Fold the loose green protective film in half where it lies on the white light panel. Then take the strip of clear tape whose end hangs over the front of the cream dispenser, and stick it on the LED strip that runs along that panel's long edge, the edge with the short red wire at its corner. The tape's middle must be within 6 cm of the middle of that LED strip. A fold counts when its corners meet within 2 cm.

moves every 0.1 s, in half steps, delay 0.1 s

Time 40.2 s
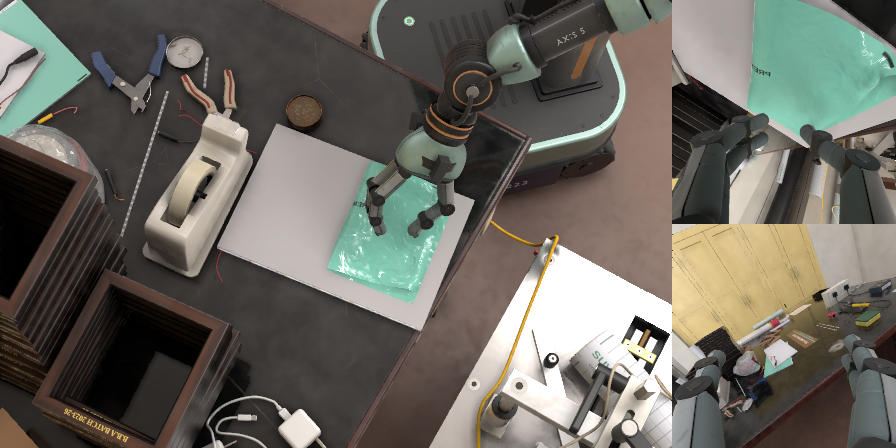C570 R437792543423507436444541572126t500425646i512574647m488574647e555761599 L518849376464576446591540496034t500526645i512476646m488475647e603761429

L502516498501496506500
L500516498
L500514498
L501510496
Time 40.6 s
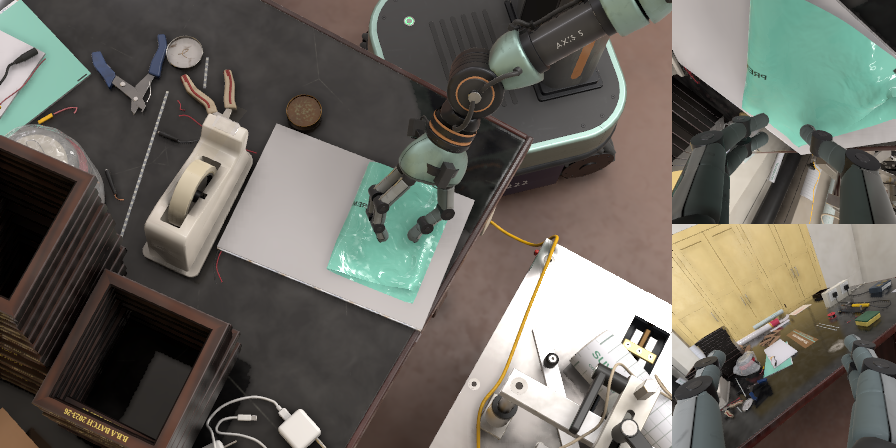C570 R437792543423507436444541572126t500425646i512574647m488574647e555761599 L519852376462575445589546501034t500526645i512476646m488475647e601762430

L502506490
L502500486
L506500485
L510500487
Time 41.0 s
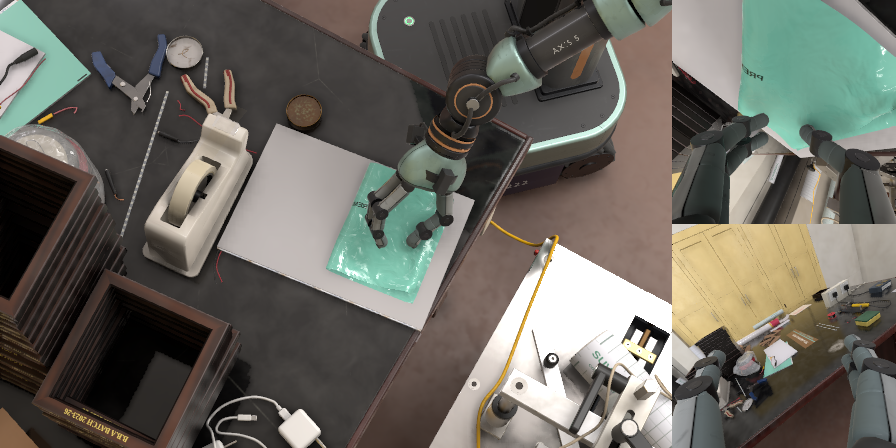C570 R437792543423507436444541572126t500425646i512574647m488574647e555761599 L519854374462575445589546501034t500526645i512476646m488475647e599762430

L512500490
L511498496
L506498499
Lt500502501
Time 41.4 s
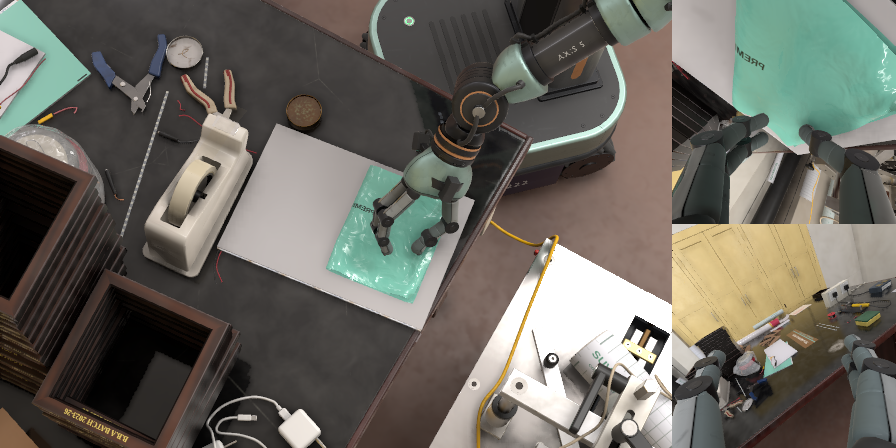C570 R437792543423507436444541572126t500425646i512574647m488574647e555761599 L520854372462575445589546501033t500525645i512476646m488475647e600761428

hold
L500498500
L500490500
L500480500
L502466500
L502456500t500499500
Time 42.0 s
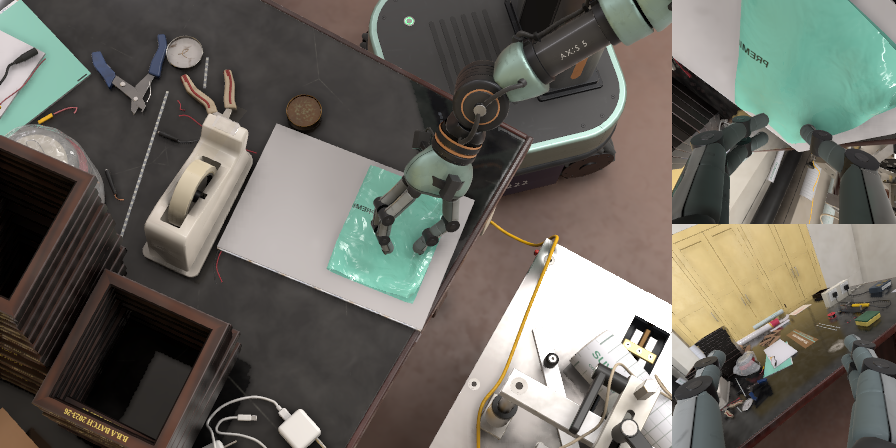C570 R437792543423507436444541572126t500425646i512574647m488574647e555761599 L520852372462575445589546501035t500527646i512476646m488475647e602761427

L502450500
L500454500
L500470500
hold
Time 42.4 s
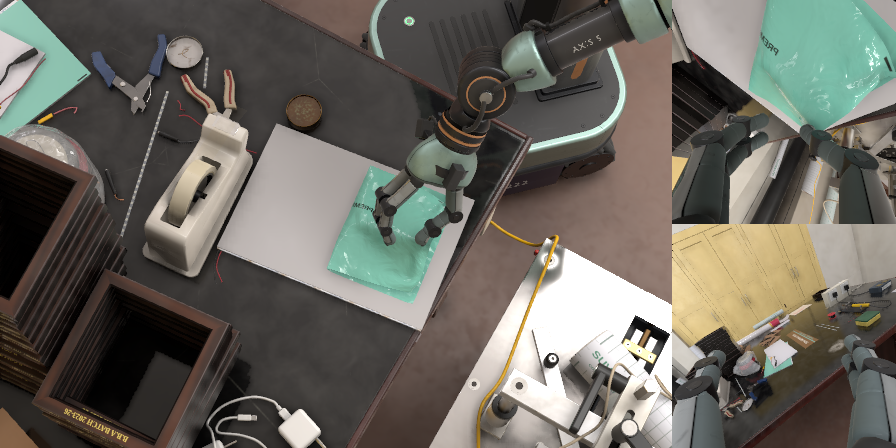C570 R437792543423507436444541572126t500425646i512574647m488574647e555761599 L521843372462575445589546501034t500526646i512476646m488475647e607757424

hold
hold
hold
hold
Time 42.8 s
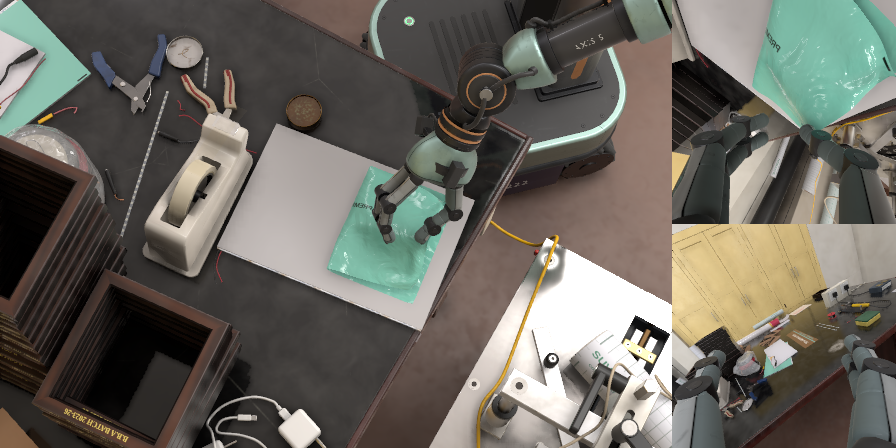C570 R437792543423507436444541572126t500425646i512574647m488574647e555761599 L520842372462575445589546501034t500526646i512476646m488475647e608756424

hold
hold
L502514502
L502530502
L502538500
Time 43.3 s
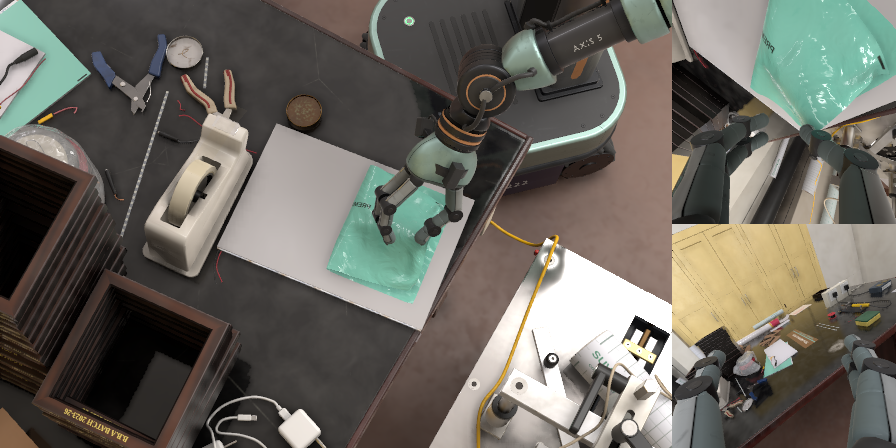C570 R437792543423507436444541572126t500425646i512574647m488574647e555761599 L521844372462575445589546501034t500526646i512476646m488475647e607757424

L500536500
L502530502
L500520502
L502516500
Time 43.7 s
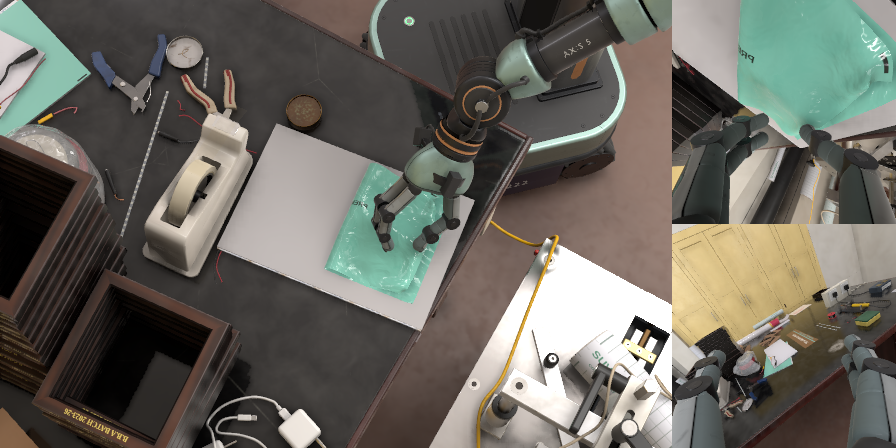C570 R437792543423507436444541572126t500425646i512574647m488574647e555761599 L520851372462575445589546501034t500526646i512476646m488475647e603760427

L500514500
L502508500
hold
hold
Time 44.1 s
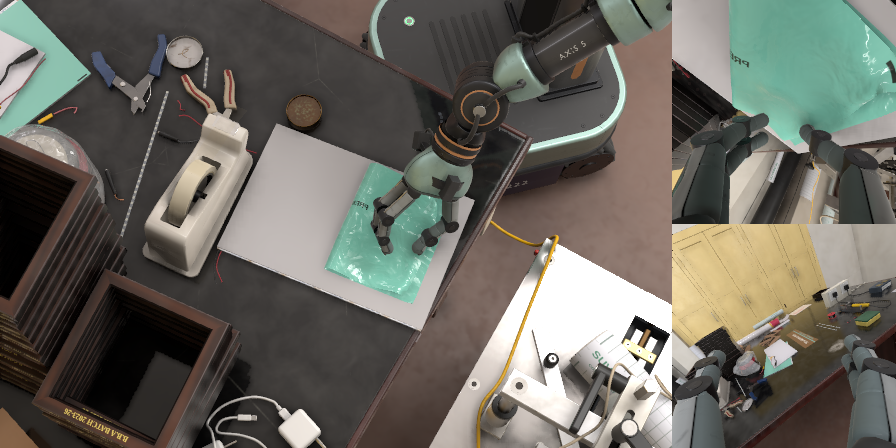C570 R437792543423507436444541572126t500425646i512574647m488574647e555761599 L520854372462575445589546501034t500526646i512476646m488475647e601761428

hold
hold
hold
L509500497
L517498495
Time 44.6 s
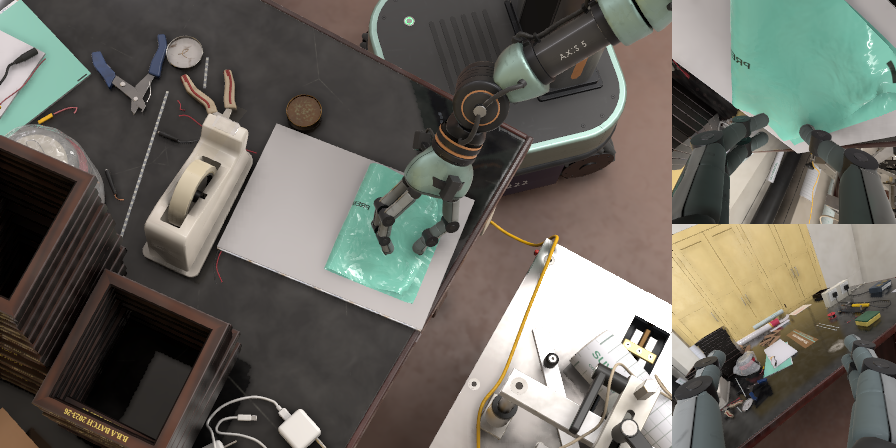C570 R437792543423507436444541572126t500425646i512574647m488574647e555761599 L520853372462575445589546501034t500526646i512476646m488475647e601761428

L522498491
L522496491
L522496491
L519496493
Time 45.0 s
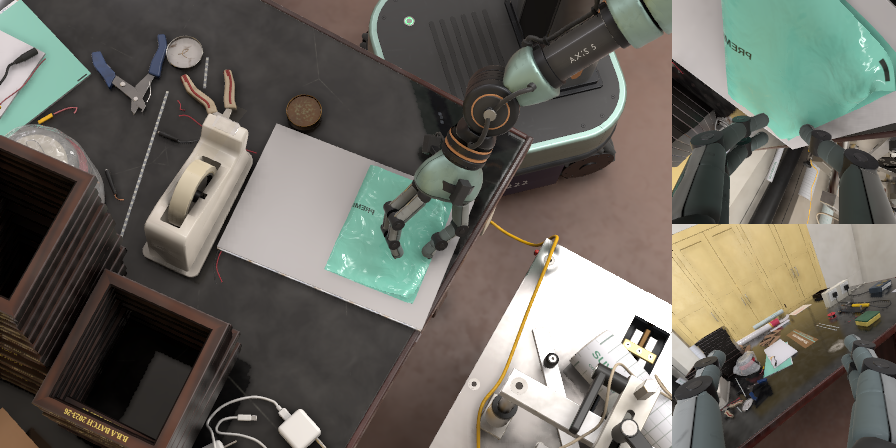C570 R437792543423507436444541572126t500425646i512574647m488574647e555761599 L525853370462575445589546501034t500526646i512476646m488475647e604759426

L511496496
hold
L502498500
hold
